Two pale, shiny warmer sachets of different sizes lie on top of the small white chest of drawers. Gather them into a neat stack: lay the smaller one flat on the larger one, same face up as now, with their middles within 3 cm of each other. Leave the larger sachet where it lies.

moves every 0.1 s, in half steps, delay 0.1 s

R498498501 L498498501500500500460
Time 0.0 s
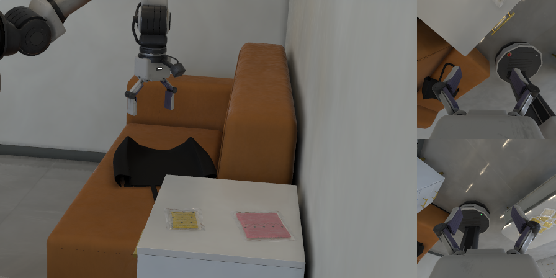C517 R395610478500600500424500435096e349521532 L472608643500600500424500435096e460517712

L504504489498496496460
L513514470497488493460
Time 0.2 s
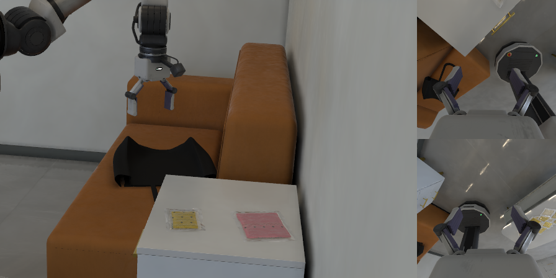C517 R395610478500600500424500435096e349521532 L473608643500600500424500435088e460517712

R496500500 L524526450493478490460
L534536433492470486476
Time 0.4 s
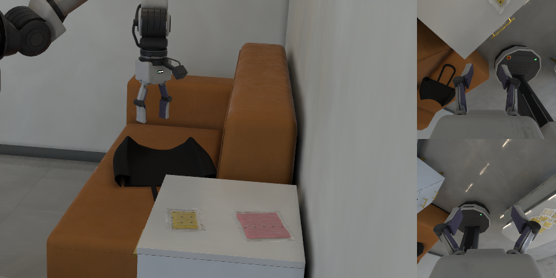C517 R395610479500600500424500435096e349521532 L474610639503600499427501431049e460514707

L538544427491468484500
R498498501 L540548423490468483500
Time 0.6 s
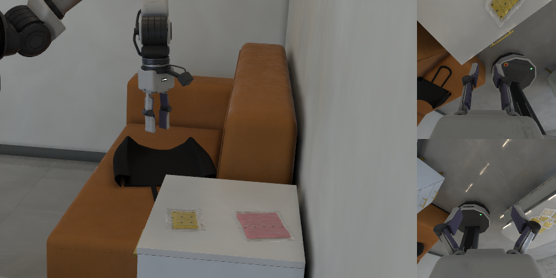C517 R395610478500600500424500435096e349521532 L478614633507600497435503424032e460509696

L540552423488468483500
L539554424486466484500
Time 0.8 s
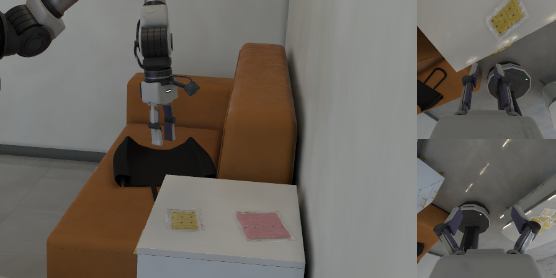C517 R395610478500600500424500435096e349521532 L482619625513599496444504417032e460505680

L539558424486466484500
L539560424488468483500
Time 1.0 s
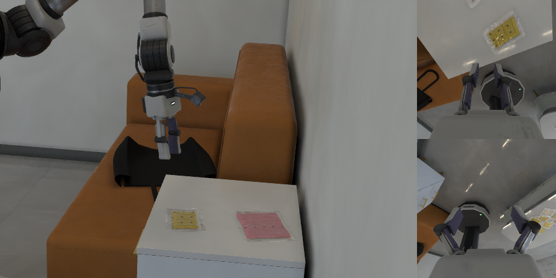C517 R395610478500600500424500435096e349521533 L486625618519598495454504411032e460506666

L539564424488468483500
L538564427488468483500
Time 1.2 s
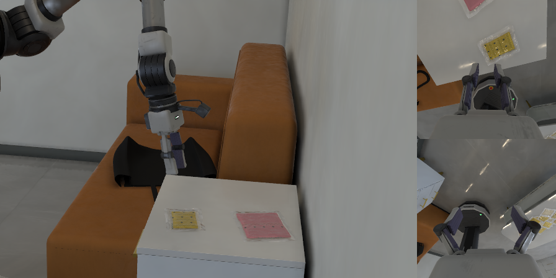C517 R395610478500600500424500435096e349521533 L490630612523597494462504408032e460509653

L533558435489472485500
L527550447492478486500
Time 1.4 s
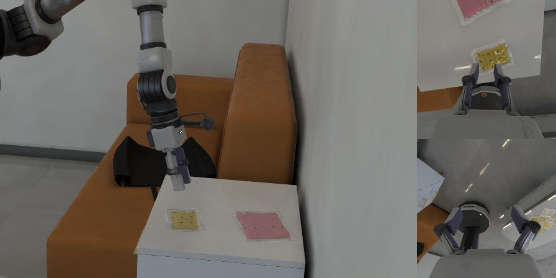C517 R395610478500600500424500435096e349521533 L494638603530595494475502403032e459514641

L517532464493486490500
L508514483
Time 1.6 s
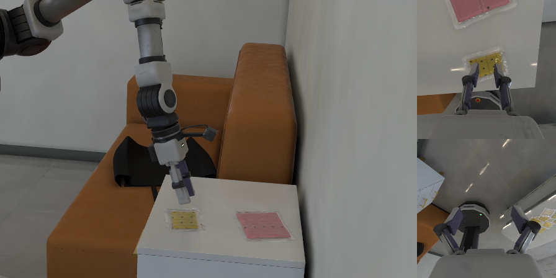C517 R395610478500600500424500435096e349520533 L496642600533594495480501402032e458519632

hold
hold
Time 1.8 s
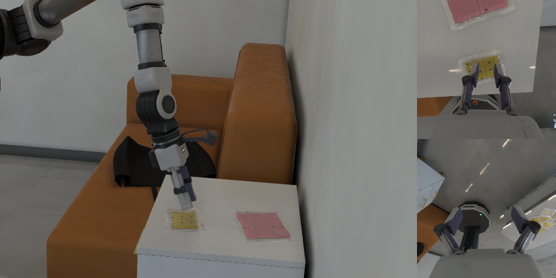C517 R395610478500600500424500435096e349520533 L498644597535593494483501401032e458522629

hold
L498500501
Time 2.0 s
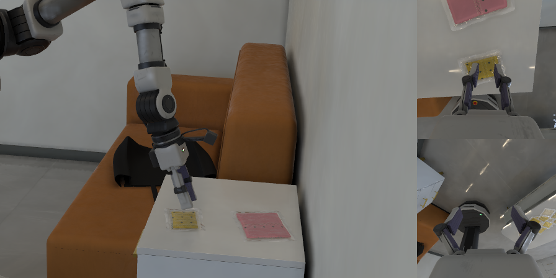C517 R395610478500600500424500435096e349520533 L498643597535593494483500401032e458522629

hold
hold
L497498503
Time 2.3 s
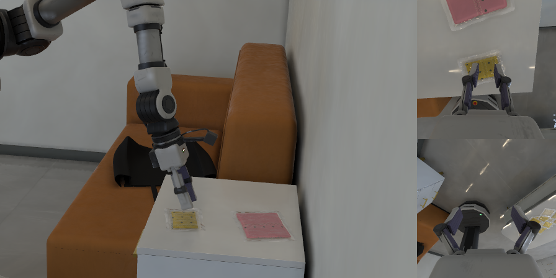C517 R395610478500600500424500435096e349521533 L498644597535593494483500401032e458522629

hold
hold
hold
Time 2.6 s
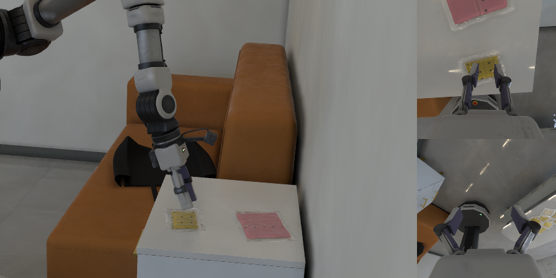C517 R395610478500600500424500435096e349520533 L498644597536593494483500401032e458522629

L502510505500498500500
L507522510
L511540515
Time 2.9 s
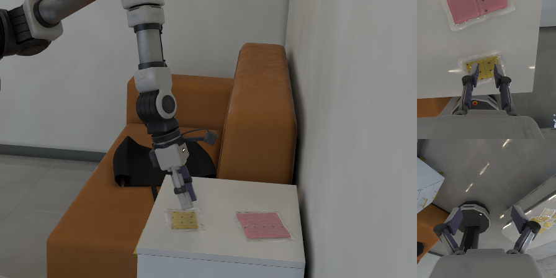C517 R395610478500600500424500435096e349520533 L498644597535593494483500401032e458522629

L512550517
L507542512
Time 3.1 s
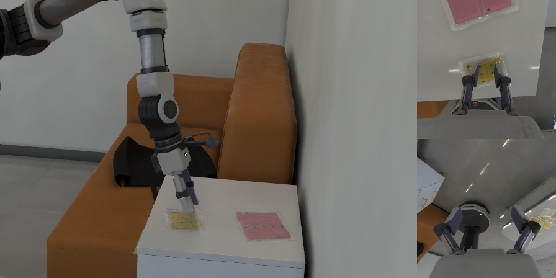C517 R395610478500600500424500435096e349520533 L499648599535593494484500401032e460525629

L502526505
hold
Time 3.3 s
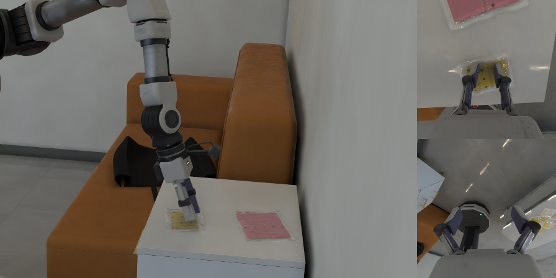C517 R395610478500600500424500435096e349520533 L500653600535593494484500401032e463529629

hold
hold
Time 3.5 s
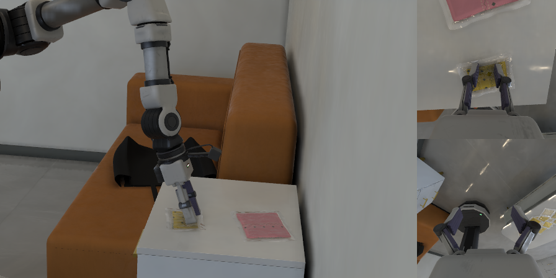C517 R395610478500600500424500435096e349520533 L500653600536593494484500401032e463530629

hold
hold
L482504519500508500500
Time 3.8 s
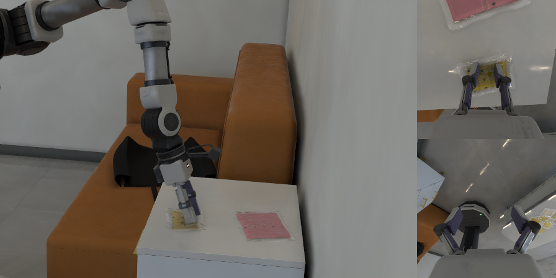C517 R395610478500600500424500435096e349521532 L500653600536593494484500401032e463530629

L464504538500516500500
L442504556500526500500
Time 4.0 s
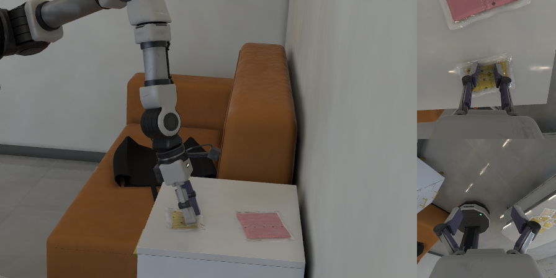C517 R395610478500600500424500435096e349521532 L500653601536593494482500402032e463530629

L429504562500532500500
L430504550500532500500
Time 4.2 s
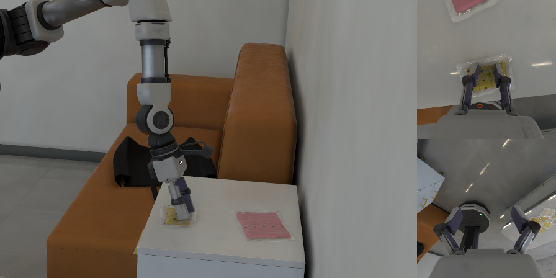C517 R395610478500600500424500435096e349521532 L495653605535593491475500403032e465528633

L444504536501524502500
L466504517501514502500
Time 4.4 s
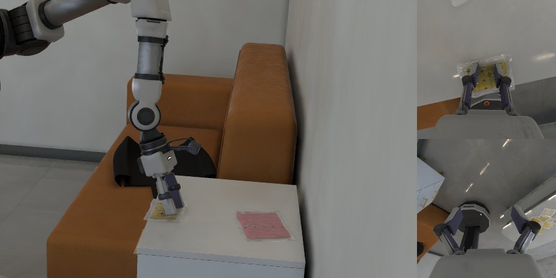C517 R395610478500600500424500435096e349521532 L490653610535593488466500406032e466526638

L484504507
hold
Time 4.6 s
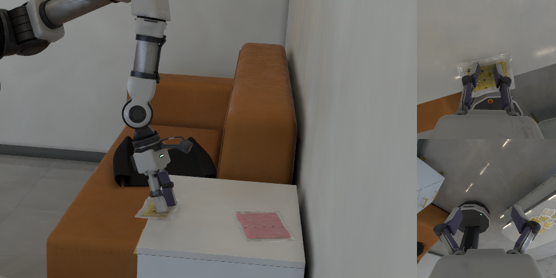C517 R395610478500600500424500435096e349521532 L485653613534593485459500409032e467526640

hold
L497486503
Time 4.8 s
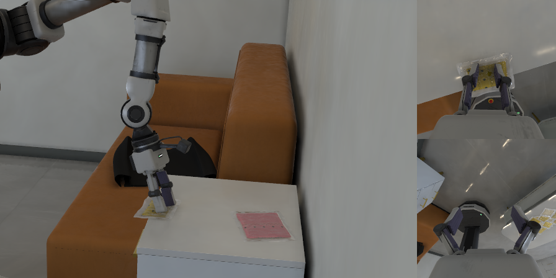C517 R395610478500600500424500435096e349521532 L484653613534593485458500409032e467526640

L497468503502504499530
L482456504510528483500
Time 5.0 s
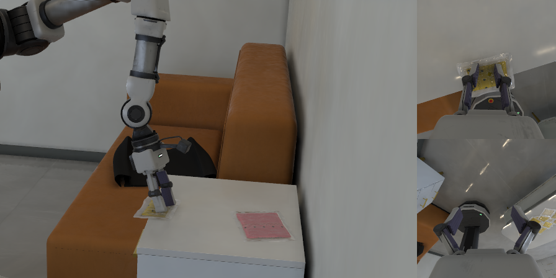C517 R395610478500600500424500435096e349521533 L484653613533593485458500409032e467526641

L461460506520554467500
L445468509532572453500
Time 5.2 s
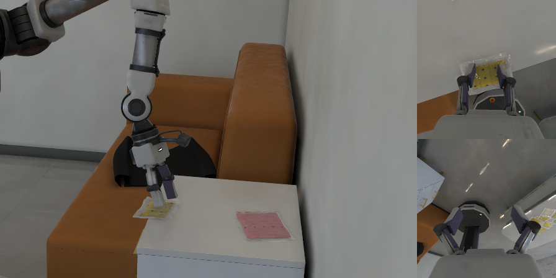C517 R395610478500600500424500435096e349521533 L484649613535592485453503412056e465522642

L439476510542580447500
L437484510552580444500
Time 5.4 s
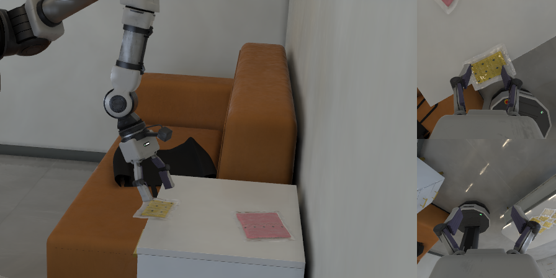C517 R395610478500600500424500435096e349521533 L479645614545588484435520426062e461520635

L437490510560576443500
L446502511567570444500
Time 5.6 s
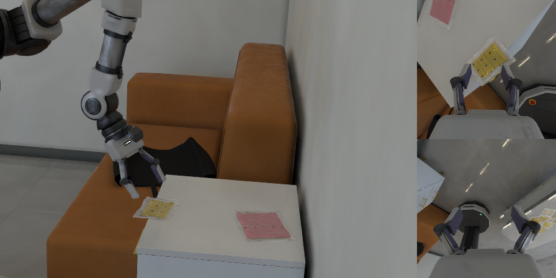C517 R395610478500600500424500435096e349521533 L473644615556581484424543451062e453522622

L458514510567562449500
L489530505548540466500
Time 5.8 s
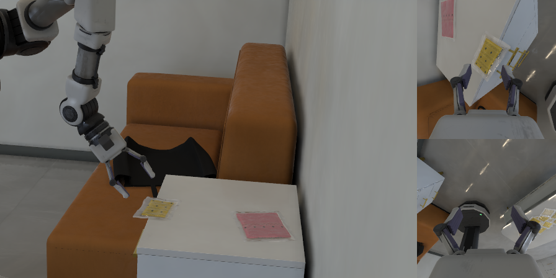C517 R395610478500600500424500435096e349521533 L467643616567573486426565481062e440528606

L515540500523518483500
L522532499507504495500
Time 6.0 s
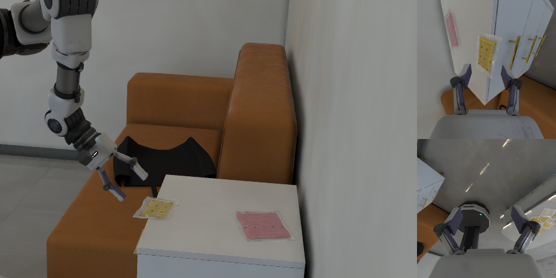C517 R395610478500600500424500435096e349521533 L465646616574566488435575507062e433537597

R502498504 L512514501
hold
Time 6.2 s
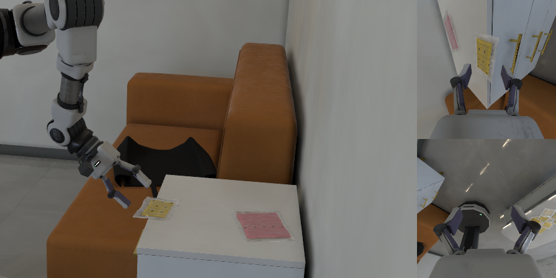C517 R395610478500600500424500435096e349521533 L468650616576564488436576510062e437541597

hold
hold
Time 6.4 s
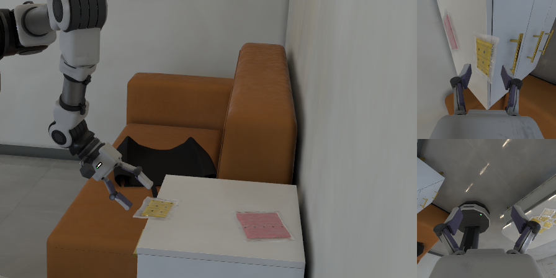C517 R395610478500600500424500435096e349521533 L468650616576564488436577510062e437542598

hold
L515514495
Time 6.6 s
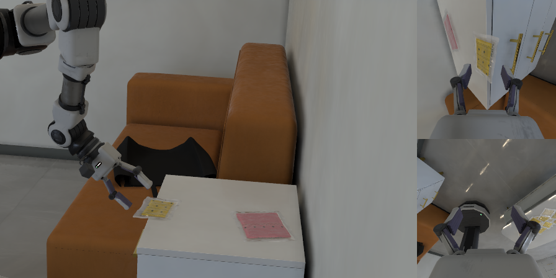C517 R395610478500600500424500435096e349521533 L468650616576564488436577510062e437541598

L529526492
R499498503 L532528493
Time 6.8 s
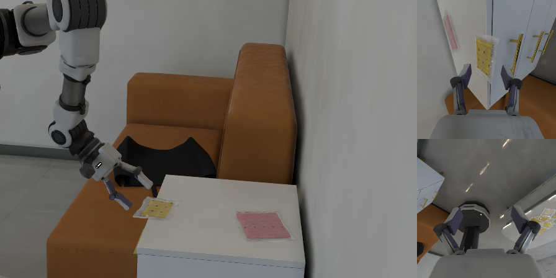C517 R395610478500600500424500435096e349521533 L469651616576564488437577510062e438542598

L520518496
L508508499
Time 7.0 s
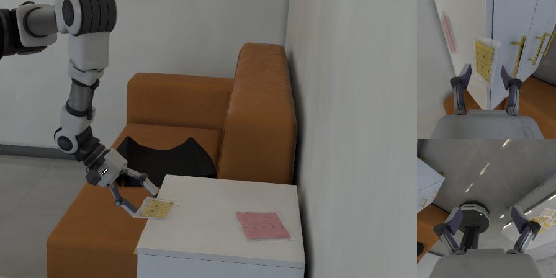C517 R395610478500600500424500435096e349521533 L472654615576564488436577510062e443544601

hold
hold
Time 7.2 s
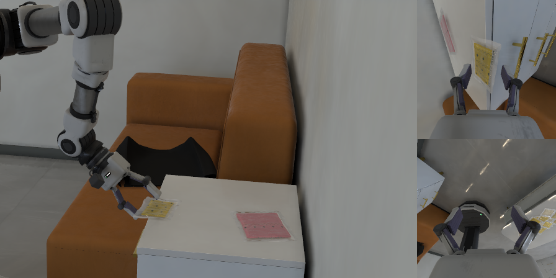C517 R395610478500600500424500435096e349520533 L473655614576564488436576510062e444545601

L498498501499500498460
L498498501500500500460
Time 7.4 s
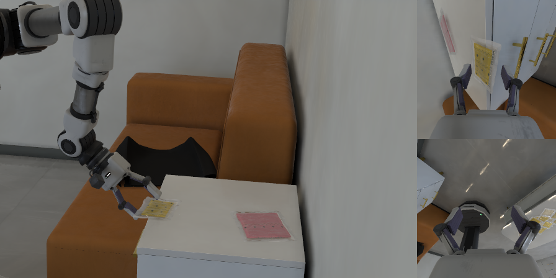C517 R395610478500600500424500435096e349520533 L473655614576564488436577510062e445545601

L498500501500500500460
L501498502500500500460
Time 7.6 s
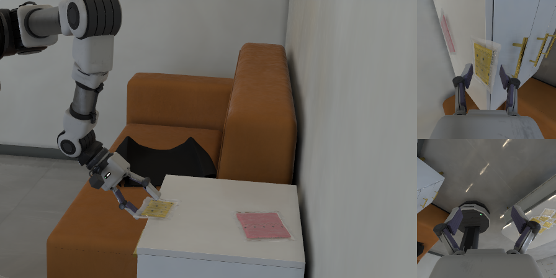C517 R395610478500600500424500435096e349521533 L473655614576564488437577510056e444545601

L501498502500500500476
hold
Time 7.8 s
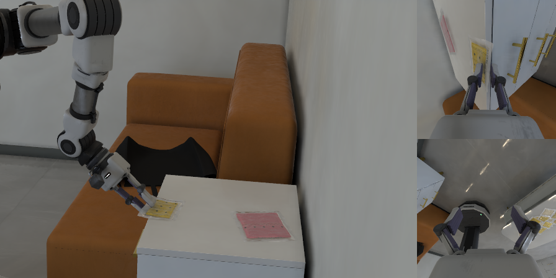C517 R395610478500600500424500435096e349521533 L473655614576564488437577510007e444545601

L498496501
L498480501
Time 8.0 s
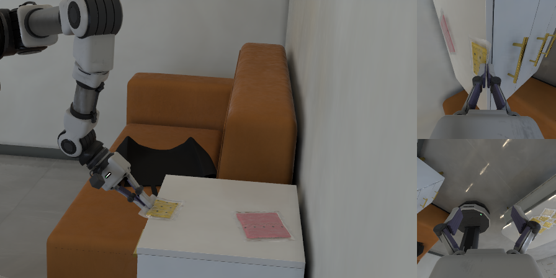C517 R395610478500600500424500435096e349521533 L474655614576564488436577510001e445545601

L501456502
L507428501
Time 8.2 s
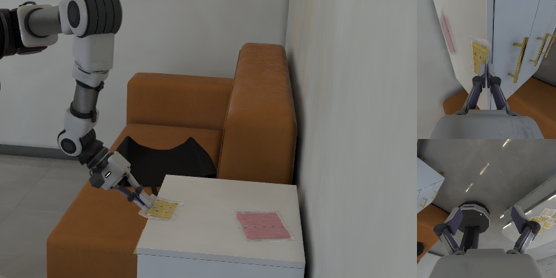C517 R395610478500600500424500435096e349521533 L473654614576564488436577510001e444544601

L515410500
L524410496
